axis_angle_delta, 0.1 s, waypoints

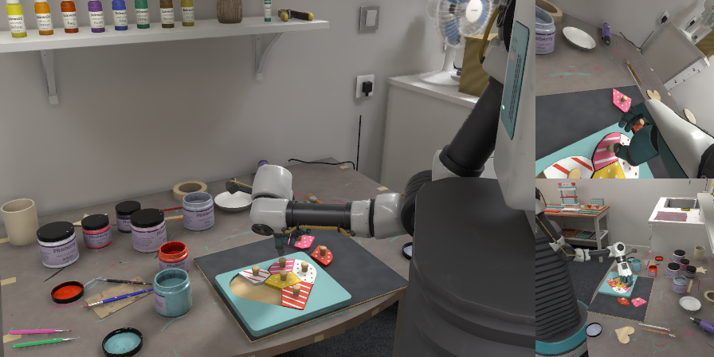R 423 -410 72, 1 0 -100, -16 -99 0, 27, tips 15 26 125, 23 68 125, 7 68 125, -10 40 66, -21 39 59. Base. Camera 179 563 675, 26 -88 -40, -96 -28 -1

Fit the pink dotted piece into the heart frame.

position: 0.2 -4.1 0.0; rotation: -0.31 0.12 0.94 0.4; gripper: 2.8; thumb: -0.1 0.0 0.0; index: 0.0 0.0 0.0; middle: 0.0 0.1 0.0; ring: 0.0 0.0 0.0; little: 0.0 0.0 0.0
base: 0.0 0.0 0.0
